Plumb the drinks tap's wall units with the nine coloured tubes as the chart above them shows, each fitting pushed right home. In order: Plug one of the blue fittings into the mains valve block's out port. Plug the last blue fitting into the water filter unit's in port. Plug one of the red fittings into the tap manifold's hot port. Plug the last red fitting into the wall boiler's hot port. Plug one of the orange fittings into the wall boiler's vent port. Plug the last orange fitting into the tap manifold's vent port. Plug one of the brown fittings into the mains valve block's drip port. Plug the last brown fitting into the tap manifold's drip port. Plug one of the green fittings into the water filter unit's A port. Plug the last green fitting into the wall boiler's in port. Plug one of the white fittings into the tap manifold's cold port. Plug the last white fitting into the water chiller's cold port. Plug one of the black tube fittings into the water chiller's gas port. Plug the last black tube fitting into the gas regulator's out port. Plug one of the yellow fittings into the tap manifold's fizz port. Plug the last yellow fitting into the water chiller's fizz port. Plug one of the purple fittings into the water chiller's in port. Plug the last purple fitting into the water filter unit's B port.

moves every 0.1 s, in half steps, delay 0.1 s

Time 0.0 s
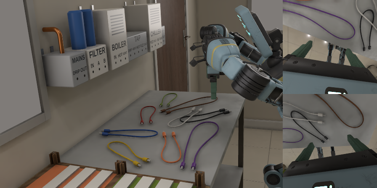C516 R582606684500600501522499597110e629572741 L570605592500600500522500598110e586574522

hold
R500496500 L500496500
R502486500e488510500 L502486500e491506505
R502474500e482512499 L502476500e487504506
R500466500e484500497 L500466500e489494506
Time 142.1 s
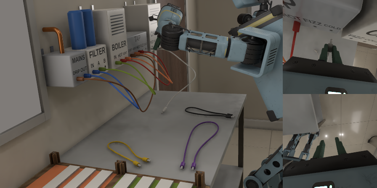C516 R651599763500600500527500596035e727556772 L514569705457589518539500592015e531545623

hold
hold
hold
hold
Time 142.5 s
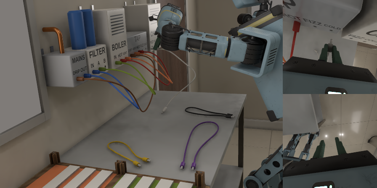C516 R651599763500600500527500596035e727556772 L514569705457589518539500592015e531545623

hold
hold
L498500500
L484498499
L470494497498498498500
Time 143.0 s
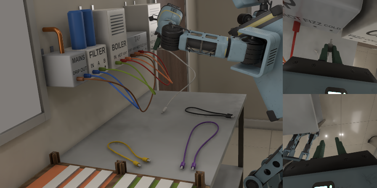C516 R651599763500600500527500596035e727556772 L514569705457589518539500592015e531545623

L469496501
L477498506500500500500
L483500507
L487500506
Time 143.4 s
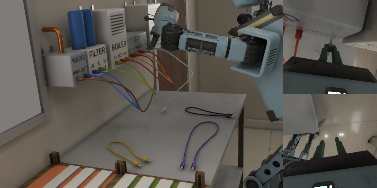C516 R651599763500600500527500596035e727556772 L507568705458589517538500592015e531545624

L493500505
L496500501
hold
hold
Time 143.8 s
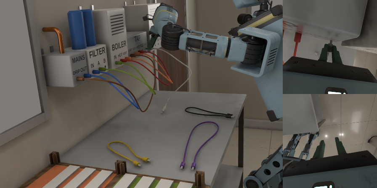C516 R651599763500600500527500596035e727556772 L506568706458589517538500592015e531545624

L491500503
L483500505
L479500506
L481500507
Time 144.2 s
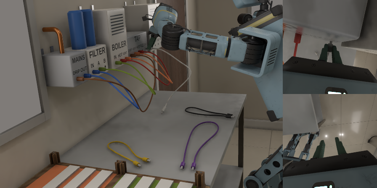C516 R651598763500600500527500596035e727556772 L505568707459589517539500592015e531545625

L478500508
L476500510
L478500508
hold
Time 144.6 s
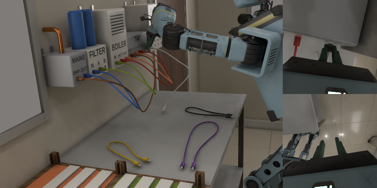C516 R652598763500600500527500596035e727556772 L504568707460590517539500592015e532545627

hold
hold
hold
hold
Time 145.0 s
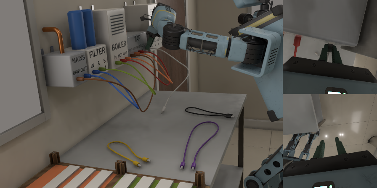C516 R652598763500600500527500596035e727556772 L504568707460590516539500592015e532545627

hold
L493500503
L502500498
L504500499
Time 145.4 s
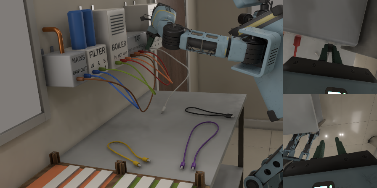C516 R651598763500600500527500596035e727556772 L504568707459589517538500592015e531545626

hold
hold
L502498500500500500520
L500498500
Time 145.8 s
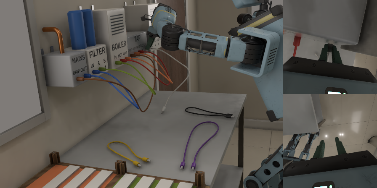C516 R651599763500600500527500596035e727556772 L504568707458589518538500592015e531545625

hold
hold
hold
hold
hold
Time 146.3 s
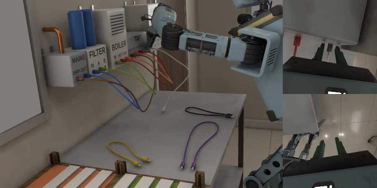C516 R651599763500600500527500596035e727556772 L504568707458589518538500592035e531545626

L513488494
L531476487500498498500e501482492
L559468474497490493500e504474489
L588472461494480487500e509456485
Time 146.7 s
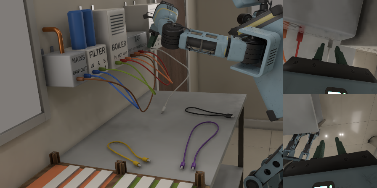C516 R651598763500600500527500596035e727556772 L508564705458589517537499593035e532543625

L603504455494470479500e510448475
L608534452495462473500e511448472
L606556450495458469500e505472474
L606562450498456467500e496500479
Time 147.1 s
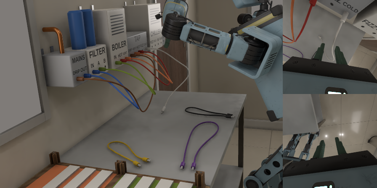C516 R651599763500600500527500596035e727556772 L534569694474596503509499600035e533532618

L606568454500456467500e488522478
L599574457502456466500e484536477
L590584463504458466500e483542473
L577598469508458469500e479560468
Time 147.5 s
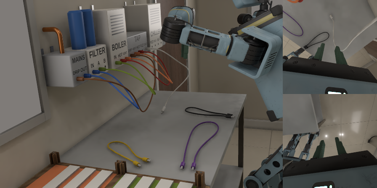C516 R651598763500600500527500596035e727556772 L555585684496600500477499597035e530538613

Re498498500 L557610478510456469500e478578462
L537616486511456470500
L515620497515458470500
L497620504517460475500
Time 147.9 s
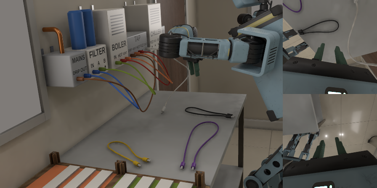C516 R651599763500600500527500596035e727556772 L564610681517598511446500584035e526556604

L473620503516464478500
L451612500515470482500e505562446
L420592492510482490500e506538452
L393566485505492497500
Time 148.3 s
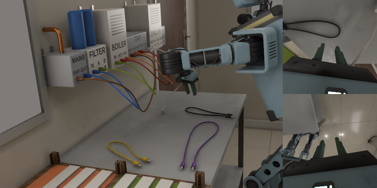C516 R651599763500600500527500596035e727556772 L556632681526594524430501571035e527567595

L378534480
L374510478
L384500479
L401502485
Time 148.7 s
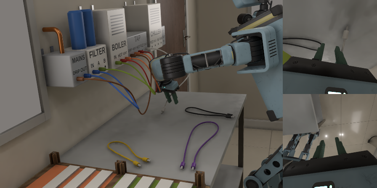C516 R651598763500600500527500596035e727556772 L530638677526593526429501570035e528571589

L432506494
L462512499
L484510499
hold
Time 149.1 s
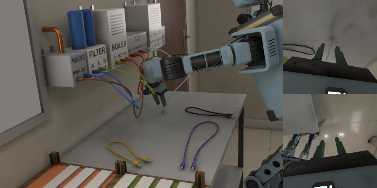C516 R651599763500600500527500596035e727556772 L517640676526593526429501570035e528572591

hold
hold
hold
hold
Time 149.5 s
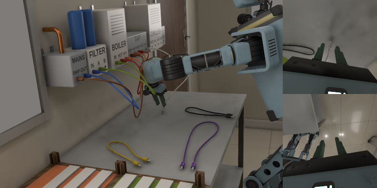C516 R651599763500600500527500596035e727556772 L517640676526593526429500570035e528572591

L507516507495498503500e497496516
L514532515491496505500
L513536517
L510530512
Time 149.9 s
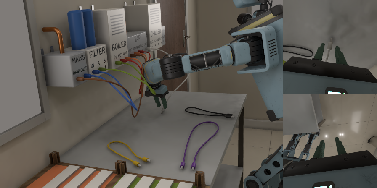C516 R651599763500600500527500596035e727556772 L519645678523595522427502569035e527573595

L507518507
L505510505
hold
hold
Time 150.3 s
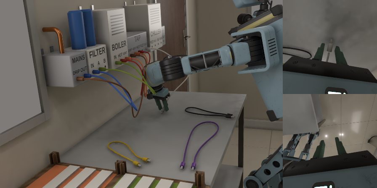C516 R651599763500600500527500596035e727556772 L520648679523595522427502569035e527574596

L500500500498500500465
hold
L500500500500500500500
hold
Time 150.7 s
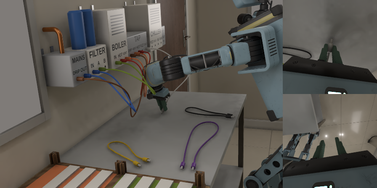C516 R651599763500600500527500596035e727556772 L520648679523595522427502569015e527574597

hold
hold
L517494495
L539486489
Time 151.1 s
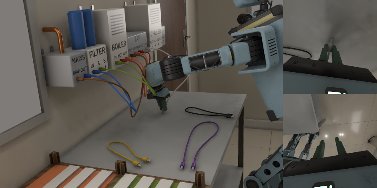C516 R651599763500600500527500596035e727556772 L520648679523595522427502569015e527574597

L571478490
L602474498
L617472515e498486502
L613466526e494482521
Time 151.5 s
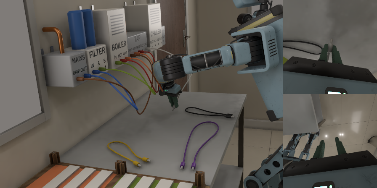C516 R651598763500600500527500596035e727556772 L538643678523595522427502568015e528573592

L590432522e494472521
L563396511e496456511
L540374501
L527370495498504500500
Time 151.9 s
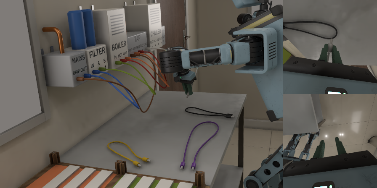C516 R651598763500600500527500596035e727556772 L556625681523595522427502569015e527566595

L516374493493516507500
L507378497487530514500e503432541
L500384510482542521500e506422568
L492394523481550529500
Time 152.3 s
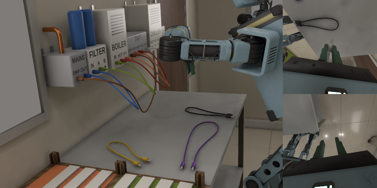C516 R651598763500600500527500596035e727556772 L559598680518598513439501579015e527553599

L482408544482554531500
L475418563486554532500
L468438580490554535500
L462454591493554537500
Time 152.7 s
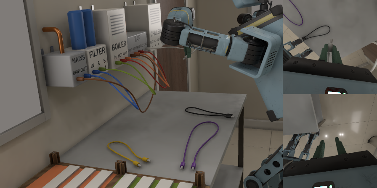C516 R651599763500600500527500596035e727556772 L554577694492600497480501598015e533536624

L456468600498554536500e541468580
L453474603502552537500e539476568
L449478607508552536500e533488557
L445480604510550534500e527496545
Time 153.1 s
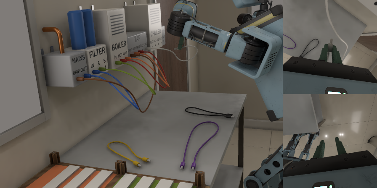C516 R651598763500600500527500596035e727556772 L545572713469595504514501599015e540532637

L432490585508538526500e517504531
L426500564505524515500e508512522
L438506540505512507500
L458508521
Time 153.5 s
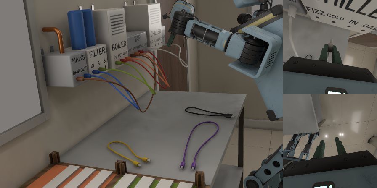C516 R651599763500600500527500596035e727556772 L532569730457589517538501593014e545532645

L478506508
hold
L498500500
hold
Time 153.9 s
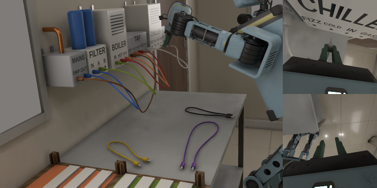C516 R651599763500600500527500596035e727556772 L528570732457588518539500592014e545534646

hold
hold
hold
hold
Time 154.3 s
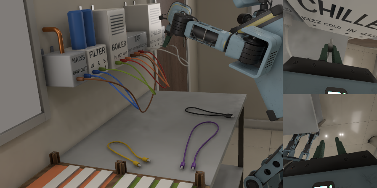C516 R651599763500600500527500596035e727556772 L528570732457588518539500592014e545534646

hold
hold
hold
hold
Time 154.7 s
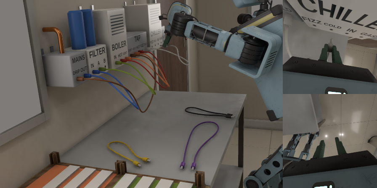C516 R651599763500600500527500596035e727556772 L528570732457588518539500592014e545534646

hold
hold
L498500500
L482496499
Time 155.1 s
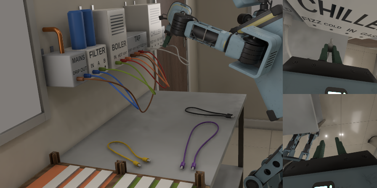C516 R651599763500600500527500596035e727556772 L527570732457588518539500592015e545534646

L468494498500502500500
L469494501
L477498506
L484500507
